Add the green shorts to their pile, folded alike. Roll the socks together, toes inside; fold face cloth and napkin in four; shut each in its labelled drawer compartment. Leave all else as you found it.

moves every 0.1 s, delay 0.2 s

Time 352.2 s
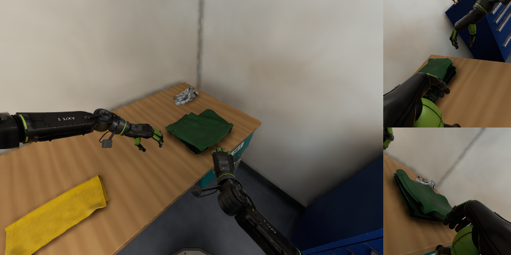C543 R525629339499583556499444583039t514520624i521574625m504575625r487575622l473576609e580625242 L457620355520598505405520476060t515491624i521416625m504416625r487415622l472413609e391544291 E500543

hold
hold
hold
hold
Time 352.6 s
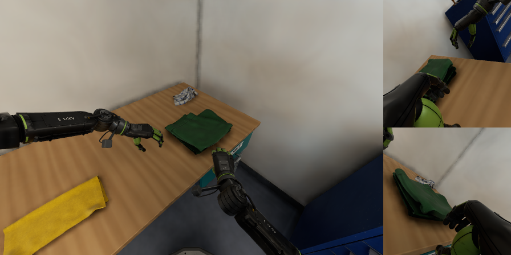C543 R525629340500583556499444583039t514520624i521574625m504575625r487575622l473576609e581625243 L457620355520598505405521476060t515491624i521416625m504416625r487415622l472413609e392544292 E500543

hold
E499501
E484507
E456520
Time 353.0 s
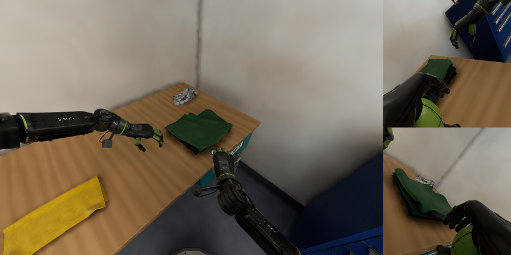C543 R525629340500583556499444583039t514520624i521574625m504575625r487575622l473576609e581625243 L457620355520598505405521476060t515491624i521416625m504416625r487415622l472413609e391544292 E500543

E424534
E403544
E401545
E420537
